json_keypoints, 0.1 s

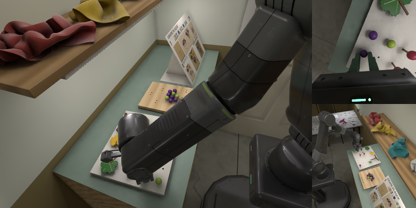R 508 201 45, 0 0 -100, 57 -83 0, 20. Base. Camera 356 394 583, 31 -66 -69, -93 -37 -6
{"arm": {"points": [507.8, 201.5, 164.9, 496.8, 218.0, 44.9, 519.4, 184.9, 45.0]}, "base": [0.0, 0.0, 0.000]}

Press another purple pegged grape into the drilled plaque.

{"arm": {"points": [507.5, 201.4, 165.5, 502.3, 209.7, 45.5, 513.6, 193.2, 45.5]}, "base": [-0.1, -0.1, 0.000]}
